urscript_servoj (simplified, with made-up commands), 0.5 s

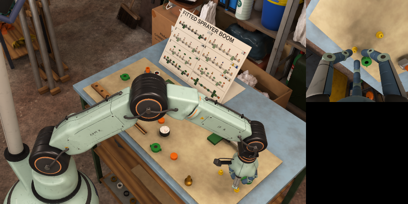R joints 41 42 74 6 58 -64, 449 -397 64, 1 1 -100, 94 34 1, 26, tips 0 -21 147, 18 10 147, -18 10 147. Torso joints 280. Base. Camera -195 -688 1104, 46 54 -71, 76 -65 0
servoj([0.7131, 0.7408, 1.2907, 0.1123, 1.0101, -1.1134])
rq_move(209)
set_thumb([0.000, -0.021, 0.147])
set_index([0.018, 0.010, 0.147])
set_middle([-0.018, 0.010, 0.147])
set_torso([0.280])
set_base([0.000, 0.000, 0.0000])

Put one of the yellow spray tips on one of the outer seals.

servoj([0.7138, 0.7424, 1.2886, 0.1126, 1.0108, -1.1142])
rq_move(208)
set_base([0.000, -0.006, 0.0000])
